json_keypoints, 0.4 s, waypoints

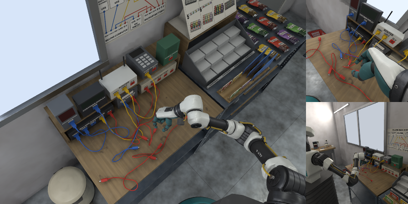R 494 -332 973, 2 34 -94, 100 -8 0, 13, tips 15 27 124, 15 67 125, 7 43 74, -10 40 66, -22 39 60. Base. Camera 417 108 1967, 14 -49 -86, -94 -34 5
{"arm": {"points": [491.3, -373.3, 1085.9, 478.1, -331.0, 973.2, 510.6, -333.7, 973.1], "thumb": [15.2, 27.4, 124.2], "index": [15.3, 66.6, 125.5], "middle": [6.6, 43.4, 73.8], "ring": [-10.3, 40.4, 65.8], "little": [-21.6, 39.3, 59.9]}, "base": [0.0, 0.0, 0.000]}

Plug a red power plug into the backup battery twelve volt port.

{"arm": {"points": [490.7, -373.7, 1086.1, 477.5, -331.4, 973.4, 509.9, -334.0, 973.3], "thumb": [15.1, 27.6, 124.0], "index": [15.3, 66.3, 125.4], "middle": [6.5, 42.7, 73.3], "little": [-21.4, 39.3, 60.1]}, "base": [-29.7, -64.4, 0.137]}
